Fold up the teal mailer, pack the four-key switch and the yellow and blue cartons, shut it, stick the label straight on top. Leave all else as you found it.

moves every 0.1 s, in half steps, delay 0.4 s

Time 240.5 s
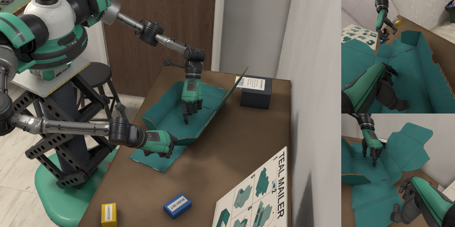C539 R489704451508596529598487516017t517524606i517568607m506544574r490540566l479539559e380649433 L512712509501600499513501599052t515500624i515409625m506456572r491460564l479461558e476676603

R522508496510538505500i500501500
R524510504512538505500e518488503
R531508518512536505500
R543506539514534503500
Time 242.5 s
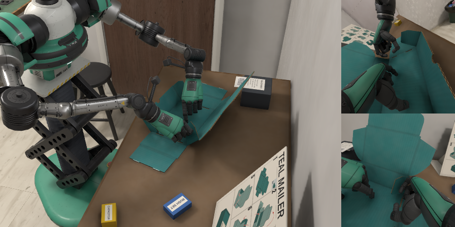C539 R501707476523588541587500451017t517524606i517570608m506544574r490540566l478539560e391648436 L512712509501600499513501599052t515499624i515409625m506456573r491460565l479461559e476676603

R469488434484474501500t498489505i498512505e461478487
R477490456486470499500t498491505
R484496477488466499500
R489500493490464497500
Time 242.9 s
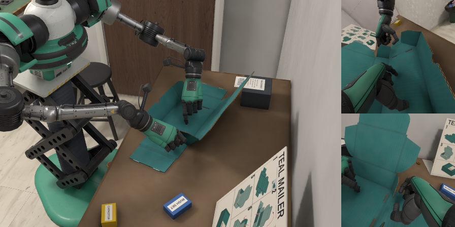C539 R496705462521590538590498456020t517523606i517571608m506544574r490540566l478539560e383644432 L512712509501600499513501599052t515500624i515409625m506456573r491460565l479461559e476677603

R492500497492464495500
R492500497492464495500
R492500497490464495500
R492500497490464495500
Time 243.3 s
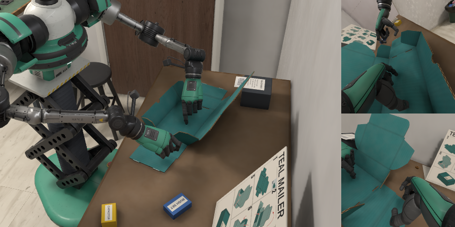C539 R490703454514594532597493478035t515512611i515582613m506544574r490540566l478539560e378642431 L512712509501600499513501599052t515500624i515409625m506456573r491460565l479461559e476676603

R492500499492464495500
R492500497492464497500
R492500497490464497500
R492500499490464495500
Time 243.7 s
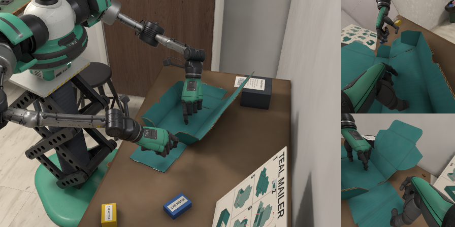C539 R487703453510596528599488505036t515512612i515582613m506544574r490540566l478539560e377644431 L512712509501600499513501599052t515500624i515409625m506456573r491460565l479461559e476676603

R492500499492464495500
R492500497492464495500e510498501
R492500497492464495500e512500503
R492500497490466497500e512504503
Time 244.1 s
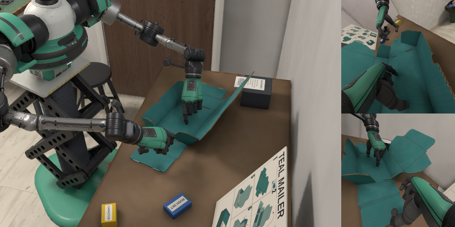C539 R485702453507597523594486532036t515512612i515582613m506544574r490540566l478539560e378647432 L512712509501600499513501599052t515500624i515409625m506456573r491460565l479461559e476676603

R492502497492468497500e512504503
R496502498496478498500
hold
hold
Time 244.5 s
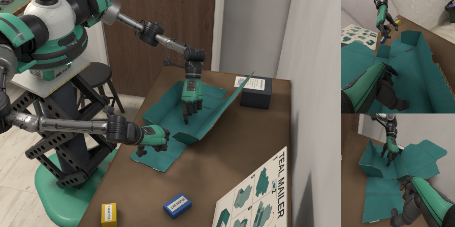C539 R482701452506598518581485556036t515512612i515582613m506544574r490540566l478539560e380647432 L512712509501600499513501599052t515499624i515409625m506456573r491460565l479461559e476676603

hold
R498524494494492500500t501503496i501496496
R491546491488482499500t501506499i501493499m500500499r500500499l500500499
R487556491486476499500t500501497i500498497m499500500l501500500
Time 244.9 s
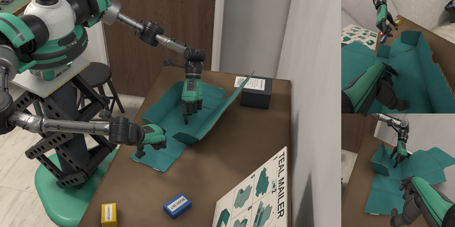C539 R481701452506599515573486566036t515512612i515582613m506544574r490540566l478539560e381648432 L512712509501600499513501599052t515500624i515409625m506456573r491460565l479461559e476677603

R489552493488476501500t500502500i500498499m500500499
R496542494t500509499i501492497m500500498r500501498l500500498
R500534498498496500500t500500499i500501500m501500500r500500501l500499500
R502528498t501507497i501495497m500500499r500500499l500500499
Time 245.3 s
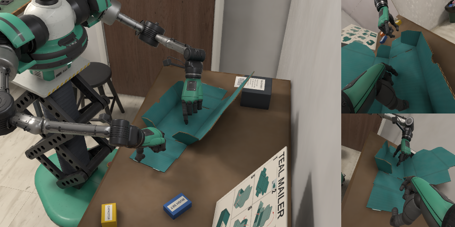C539 R479707451505599510567489573029t516516610i516577611m506544574r490540566l478539559e382650433 L512712509501600499513501599052t515500624i515409625m506456573r491460565l479461559e476677603

R502526500t501496498i500505499m500500502r500500501l500500501
R502522500t500496499m500500501
Rt500495500i499506500
Rt501495501i499505501
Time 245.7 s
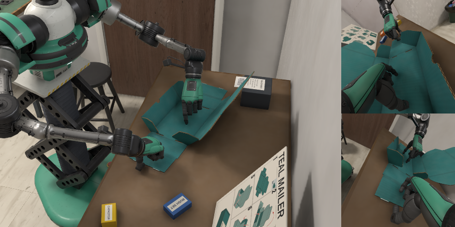C539 R478715450505600506561492579024t515520608i516574609m506544573r490540565l479539559e383653434 L512712509501600499513501599052t515500624i515409625m506456573r491460565l479461559e476677603

Rt501495501
Rt501495501
R502514498t501495501
R504508502t501494500
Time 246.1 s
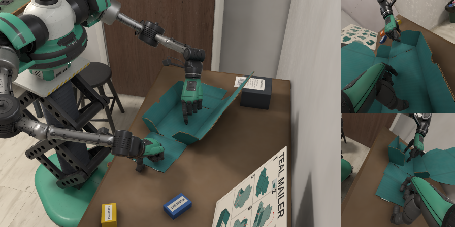C539 R478716450505600505561493579026t515519606i516577607m506544574r490540566l478539559e384653434 L512712510501600499513501599052t514499624i514409625m506456573r491460565l479461559e476677603

R506508506t502494500
R509508511
R509510513t502497500i500499500e508496501
R509510515i500498500
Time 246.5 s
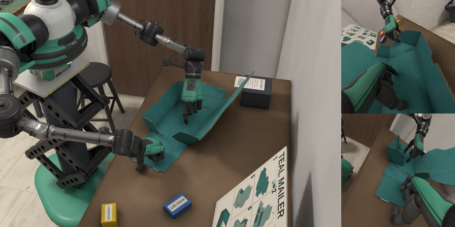C539 R478716450505600505561493579030t515517607i516579607m506544574r490540566l478539559e384653434 L512712509501600499513501599052t514499624i515409625m506456573r491460565l479461559e476677603

R507508512510500495500t501500499
R504506506519500488500t501501499
R502504504523500484500t501503499
R502504506521500486500
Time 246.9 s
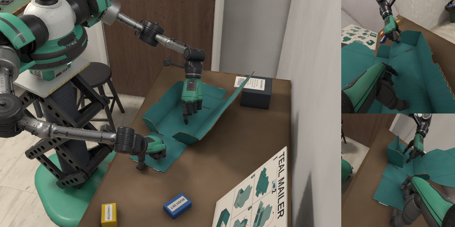C539 R479715453505600505561493579033t516513608i516579608m506544574r490540566l478539559e385652435 L512712509501600499513501599052t514499624i515409625m506456573r491460565l479461559e476677603

R505506508515500491500t501504498
hold
R507508510508500497500t501505498
R507504512512500495500
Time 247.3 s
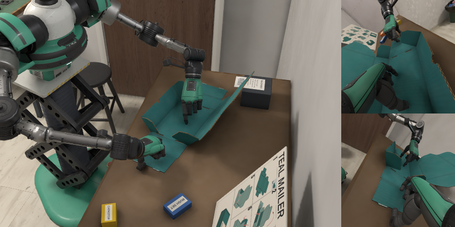C539 R479714452514598517560478577033t516513608i516578608m506544574r490540566l478539559e382655434 L512712509501600499513501599052t514500624i514410625m506456573r491460565l479461559e476677603

R507500513513500493500t500505498
R509498513513498493500
R509494513513500491500
R509490511511500491500t500505498
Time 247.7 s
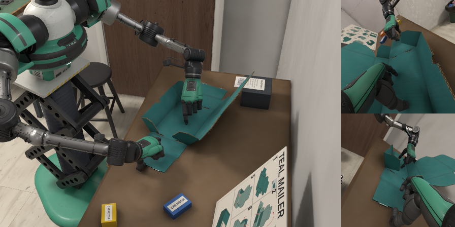C539 R479714452518596522559472576031t516514607i516578608m506544574r490540566l478539559e380657434 L512712509501600499513501599052t514500624i514410625m506456573r491460565l479461559e476677604

R509490511512500493500t500505497
R511488513512500493500t500505497
R511486517510500495500
R512484519508500495500 Li501498500
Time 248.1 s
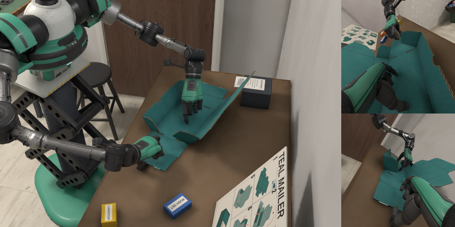C539 R479712453523593529556463574030t516515607i516578608m506544574r490540566l478539559e379659435 L512712509501600499513501599054t513502624i514410625m506456573r491460565l479461559e476677604

R514482521
R516482525t499503498 Lt502494501l500500499
R518480531500498502500
R521482535 L498528502r499500499
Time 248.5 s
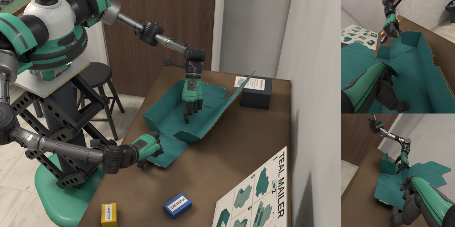C539 R480708453527590534555457571028t517517606i516578608m506544574r490540566l478539559e378659435 L512712509501600498513502599054t513503624i514411625m506456573r491460565l479461559e476677604

R523484536498498504500t499502499e516486499 Li502498501m500500499
R523492534498498504500t499500500
R511512515496498506500
R499530492494500506500t499498501 Lt503493501i502499500
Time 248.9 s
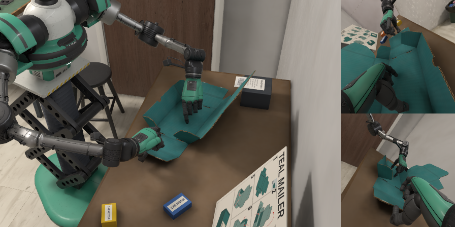C539 R481703456527591533555458572027t516519606i516578608m506544574r490540566l478539559e378657434 L512712510501600498513502599055t513503624i513412625m506456573r490460565l479461558e476677604

R492540481494500506500t500497501 Lt503490501i502503500m500500498r500500498l500499499
R492542479494498506500t500497501 Lt503488501i502505500m500500497r500500497l501499497
R492534477493498509500 Lt503489501i502504501m500500497
R490522477489500511500t500499500 Lt502491501i501502501m500500497r500499497
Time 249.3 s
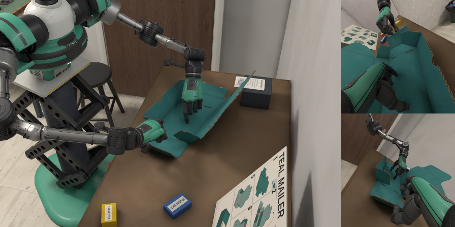C539 R482701458524593529557463573026t516519606i516578608m506544574r490540566l478539559e379655434 L512712510501600498513502599054t513502624i513411626m506456572r490460564l479461558e476677604

R493510483 Lt502492501i501501501l500500499
Lt502494501m500500501r500499500
R502504496 Li501500500r500500501l500500501
Lt502494501m500500503r500500502
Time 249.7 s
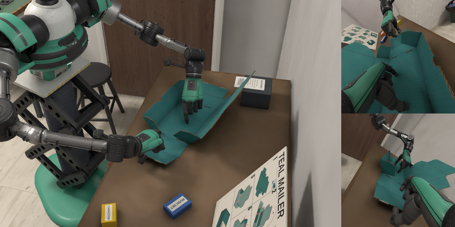C539 R480708453518596523558471576029t516517607i516578608m506544574r490540566l478539559e380655434 L513712510501600498513502599054t514502624i514410625m506456568r490460561l479460555e476677604

R504496500500502500500 Lt502493501i501500500l501500502
R511460509498512502500
R517422517496522504500e481456487 Lt502494501i501499501r500500501
R516410525496530502500 Lm500500501
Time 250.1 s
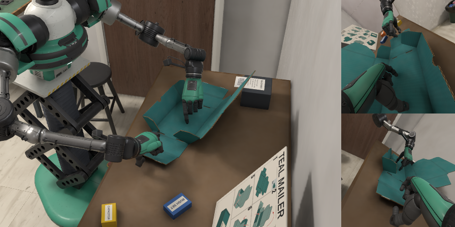C539 R479708452517596522559472576029t516516607i516578608m506544574r490540566l478539559e379655434 L513712510501600498513502599054t513502624i514411625m506456569r490459561l478460555e476677604

R510422529498532502500 Li501498500r500501501l500501501
R503442534500534500500 Lt501493501i501500500
R495458539500538500500 Lt502489501i502505500m500500499l500500499
R489464543502538498500 Lt502488501m500500497r500500497l501499498
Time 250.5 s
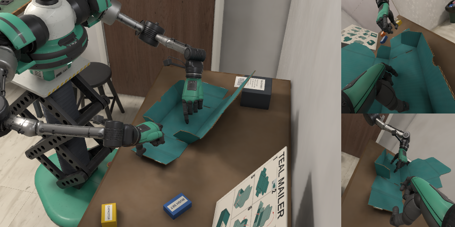C539 R481695455518597517569475567029t516516607i516578608m506544574r490540566l478539559e376647431 L513712510501600498513502599054t514502624i514411626m506456571r490459563l479460557e475676604

R489466543502538498500 Lt502490501i501503501
R489466543502538498500 Lt502491501i501501501m500500497l500499498
R491468541502534498500 Lt501493501m500500499r500499499l500500499
R498480524502522498500 Lt501494501i501499500m500500501r500499500
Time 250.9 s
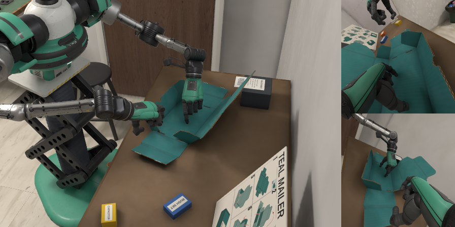C539 R480684464523597512585474547029t516516607i516578608m506544574r490540566l478539559e368641430 L513712510501600498513502599054t513502624i514411625m506456570r490460563l479460556e476677604

Lr500500501l500501501
R504502498 Lm500500502r500500502
Ll500500502
Lt501495500m500500501
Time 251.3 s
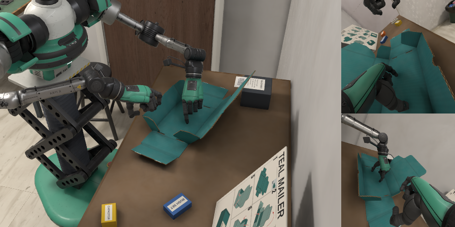C539 R477677472527596507592472526029t516516607i516578608m506544574r490540566l478539559e365638429 L512712510501600498513502599053t513501624i514411626m506456568r490459560l479460555e476677604

Li501498500m500500501r500500501
Rt500500501i500501502m500500501 Lm500500502r500500501l501500501
Rt502496508i500506510m499501512r499500503l501500501
Rt503487515i502517516m498511532r499502527l501498514 Lt502496501r500500501
Rt499477515i503522513m498539546r497526551l499510538
Rt498477508i504517506m498559537r495556551l494540547
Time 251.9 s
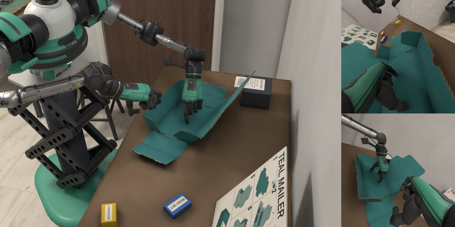C539 R477677472527596507593472526029t516516607i516578608m506544574r490540566l478539559e365638429 L512712510501600498513502599053t513501624i514411625m506456570r490459563l478460557e476677604

Rt499485502i504507502m499551518r498563528l490562529
Rt499494500i503502501m500524503l492554505
Rt499497500i501503500m500510500r502518498l498530493
Rr501506499
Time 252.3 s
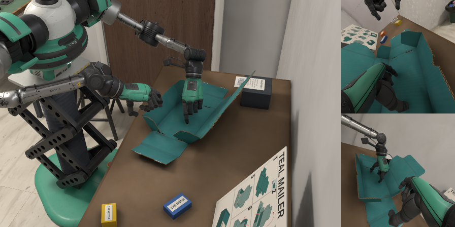C539 R477677472527596507593472526068t517499623i518599624m504565616r488550607l479540587e365638429 L512712510501600498513501599053t513502624i514411625m506456572r490459564l479460557e476676604

Ri500502499l502504498
hold
Re498518500 Lm500500501r500500501l500500501
R504502500e502532502
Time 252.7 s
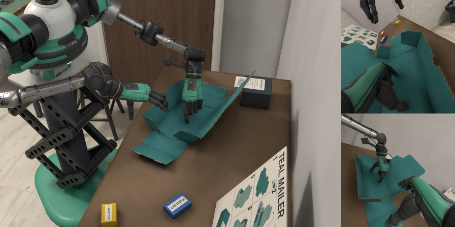C539 R477677472527596507593472526096t515488623i521604625m504604626r487605622l471603603e365638429 L512712510501600498513501599053t513502624i514411625m506456572r490459564l479460557e476676604

Re500536502
Re500538504 Li501498500
Re500542506
Re500542506
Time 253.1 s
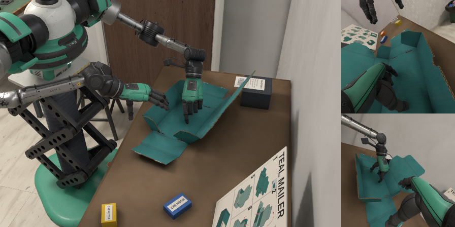C539 R477677472527596507593472526096t515488623i521606624m504607626r488607622l472604602e365641430 L512712510501600498513501599053t513502624i514411625m506456572r490459564l479460558e476677604

Re503544508
R504502500e505546510
Re505548514
Re507552515
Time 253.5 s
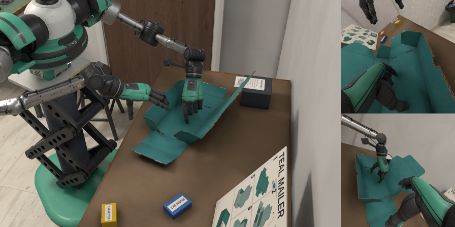C539 R477677472527596507593472526096t515488623i521606624m504607626r488607622l472604602e365649431 L512712510501600499513501599053t513502624i514411625m506456573r490459565l479460558e476676604

Re507550517
R504504498502500500500
hold
hold
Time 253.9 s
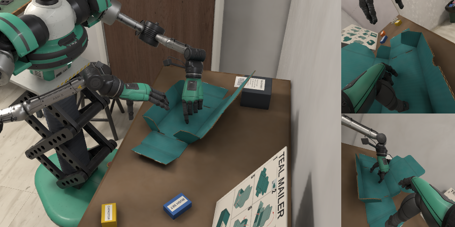C539 R477677472527596507593472526096t515488623i521606624m504607626r488607622l472604602e366660433 L512712510501600499513501599053t514502624i514411625m506456573r490459565l479460558e476676604

hold
hold
hold
hold
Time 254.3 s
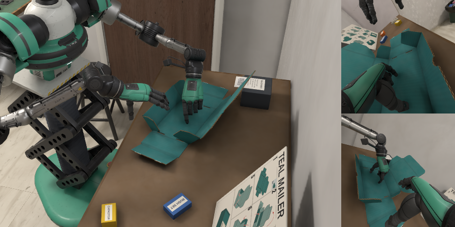C539 R478677472527596508593472525096t515488623i521606624m504607626r488607622l472604602e367663435 L512712510501600499513501599053t514502624i514411625m506456573r490459565l479460558e476677604

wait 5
R501504510500508500500t500509501i500491501m500495499r500496500l500497502 L498502500
R498508522502516498500t500515501i500485501m500490499r500490500l500493504 L498476502
R494508529504518498500t500515501i500485501m500489500r500489500l500491505 L500450504502498502500t501498500e512478505
R492506529504518498500t500513500i500487500m500487500r500489500l500491504 L503434510500494502500t500499500i500503497m500500502r500501501l500501501e515474509
R492506529502518498500t500513500i500487500m500487500r500489500l501490504 L506434522500488504500t500496496i500509487e512478519
R492508529502518496500t500514500i500488500m500488500r500489500l500492502 L509438533498482506500t500491490i501511485
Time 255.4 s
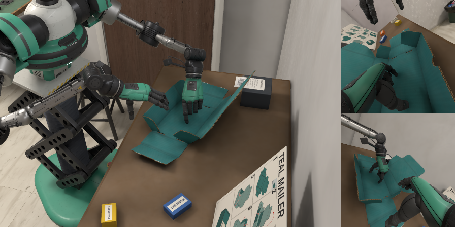C539 R478678474528596506594471520088t515496624i521597625m504602625r488602622l472601604e367664435 L512711510500600500513500599051t515498625i515409625m506456573r490459565l479460558e476676604

R494508529502518496500t500514500i500488500m500488500r500489500l500489501 L516442547499474508500t500489484i500503492r500500501
R494506529502518498500t500511500i500489500m500488500r500489500l500488500 L520444555501468510500t500493490i500500499
R494506529502518498500t500508500i500495500m500488500r500488500l500489500 L521442559501466510500t500495501i501507497m500500498r500500499l500499499
R494506529502516496500t500501500i500496500m500495500r500489500l500495500 L519442561499466510500t500502501i501502497m500501500r499500500l501500500
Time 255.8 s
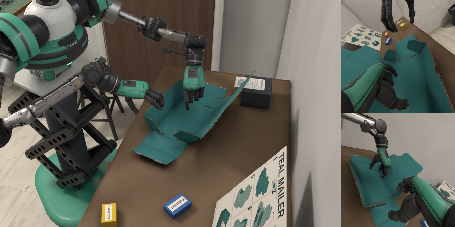C539 R476680480531595505595469506055t515513624i521580625m504586625r488588622l473589609e367667436 L513697514498600499505501600040t515493621i515419614m506456574r490460566l478461559e479671608

R494508529504516496500t500502500m500495500r500494500l500495500 L519444561499466510500t500499498i500501500
R494506529504518498500i500497500m500499500r500496500l500496500 L518448555499468510500t500493495i500502502m500500498r500499498l500500499
R494506529502518498500t501511498i500494499m500497499 L513466535500480506500t501487495i501510500m500500497r500500497l500500497
R494508529502518498500t500502500i500499500m500499500 Lt500490497i501510498m500500497l501500497
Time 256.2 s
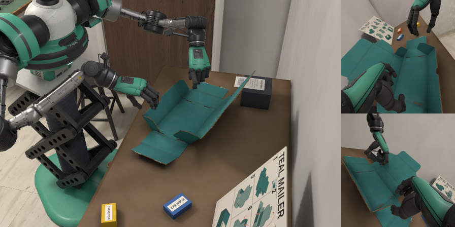C539 R475681485534594502594466493033t515523624i521571625m504572625r488573622l472576609e370672439 L517684526491600497480501598030t515485614i516424610m506456573r490460565l479461559e479667618

R494508527502518498500t500499500i500502500 Lt501496498i501505498m500500497r500500497l501499497
R494506527502518496500 Lt500506498i500495497m500500503r500500502l500500502
R494506529502518496500 Lt500511500i499489499r500500502l500500503
R494506529504518496500
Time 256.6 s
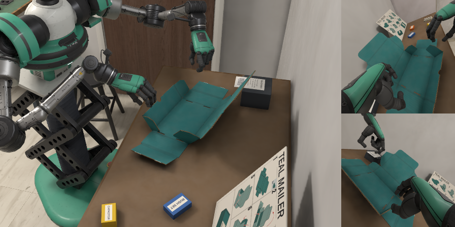C539 R474682491536593500591465480024t516529624i521566625m504570625r488570622l472572609e374678444 L520677534487599495465500594017t516475608i517430610m506457571r490460563l479461557e478665623

R494506529504518498500t500499500 Lr500500502l500500502
R492508529502516498500 Lt500502501
R494510529502516498500
R498514528502514498500
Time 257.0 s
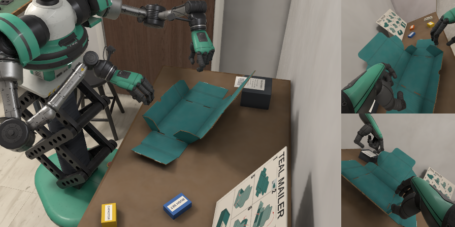C539 R473684497539592497587463467030t515525624i521569625m504570625r488569622l472572609e379684449 L520677534487599495465500594029t516483607i516422609m506457574r490460565l479461559e478665623

R504522526500510498500
R508532525500506500500
R512538525
R516540523t500502500i500498500m500497500r500496500l500497500e503508514
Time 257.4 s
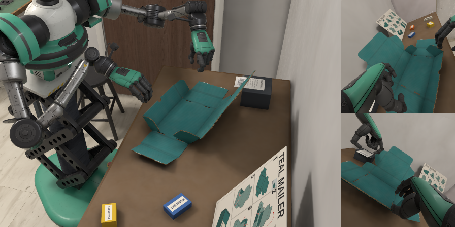C539 R472686503540592494581462456030t515524624i521569625m504570625r488569622l472572609e384688456 L520677534487599495465500594032t516485608i516421609m506457574r490460566l478461560e478665623

R517536511t500504500i500496500m500495500l500495500e498502504
R516530499t500504500r500496500e494500498
R513528491t500501500i500501500m501500500e492502497
R515526491t501508498i500496499m500498499e492502497
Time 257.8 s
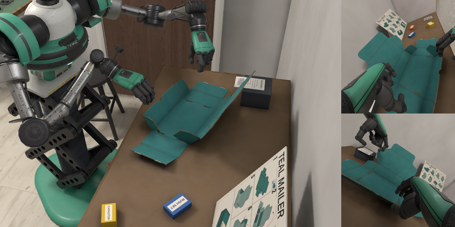C539 R475694508539592493580462454030t515524624i521569625m504569625r488569622l472572609e386691460 L520677534487599495465500594032t516485608i516421609m506457574r490460566l478461560e478665623

R515526491t500501500i500498500m500499500e494502496
R513524491t500504499i500498500
R508516495t501511497i500495499m500497499
Rt499500500i500499500m500499500
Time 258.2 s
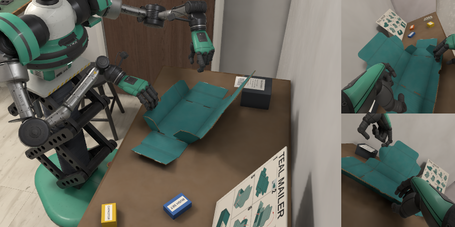C539 R478700507539592493580462454023t515529624i521566625m504566625r488565622l472567609e385691460 L520677534487599495465500594032t516485608i516421609m506457574r490460566l478461560e478665623

Rt500505499i500497499m500498499
R500498500t499496502i500501501m500500501r500497500l500496500
Rt501509498i500495499m500497500r500494500l500494500
Rt500498502i500498501m500497501
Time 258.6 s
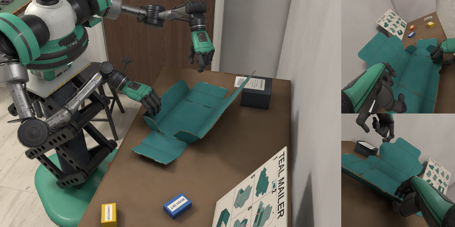C539 R480704506539592493580462454010t516537622i521561624m504563624r488565622l472567609e384692460 L520677534487599495465500594032t516485608i516421609m506457574r490460566l478461560e478665623

Rt500500501i500497500m500496500r500494500l500494500
Rt499498502i500498501m500496500r500494500l500494500
Rt500502500i500496500m500495500r500494500l501494500
Rt500503500i500496500m500495500r500494499l501494500
